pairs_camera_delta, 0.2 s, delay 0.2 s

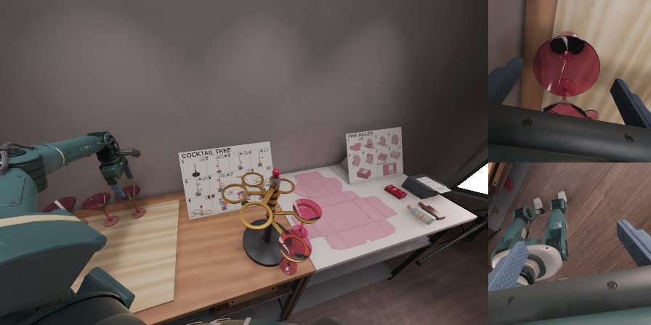R 305 171 85, 0 82 57, 90 24 -35, 110. L -502 95 691, 0 82 57, 27 55 -79, 110. Base. Head 25 34. Camera 661, 0 -83 -56

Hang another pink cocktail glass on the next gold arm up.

R: position x=+0 y=+0 z=+0 | L: position x=-12 y=+3 z=+1 rotation rx=+0.0 ry=+1.0 rz=+1.1 | base forward=+0 left=+0 turn_left=+0.0
